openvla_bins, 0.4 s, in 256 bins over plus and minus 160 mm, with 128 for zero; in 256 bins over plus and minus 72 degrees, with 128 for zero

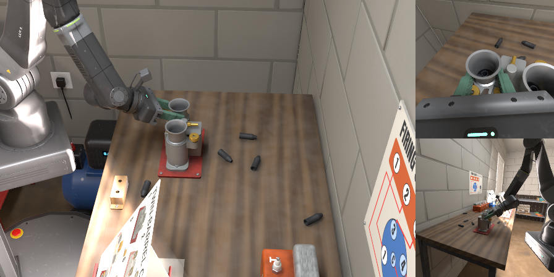R -86 -71 1459, 79 19 58, 37 62 -70, 41. Base. Camera 1028, 0 -75 -67

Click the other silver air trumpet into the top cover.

128 129 129 128 128 128 119 128 128 128
